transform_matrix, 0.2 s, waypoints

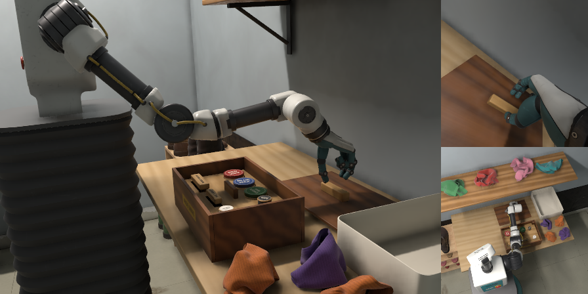R 636 -356 70, 4 0 -100, 100 3 4, 41, tips 15 18 124, 24 74 126, 7 75 125, -10 40 66, -21 39 59. Base. Camera 7 -1289 476, 31 91 -27, 94 -33 -6
matrix: -0.026 0.999 0.035 0.636 1.000 0.026 -0.002 -0.356 -0.003 0.035 -0.999 0.070; gripper: 0.041; thumb: 0.015 0.018 0.124; index: 0.024 0.074 0.126; middle: 0.007 0.075 0.125; ring: -0.010 0.040 0.066; little: -0.021 0.039 0.059
base: 0.000 0.000 0.000

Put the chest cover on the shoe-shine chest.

matrix: -0.024 0.999 0.034 0.635 1.000 0.025 -0.002 -0.357 -0.003 0.034 -0.999 0.067; gripper: 0.039; thumb: 0.015 0.020 0.124; index: 0.024 0.072 0.126; middle: 0.007 0.074 0.125; ring: -0.010 0.040 0.065; little: -0.021 0.038 0.059
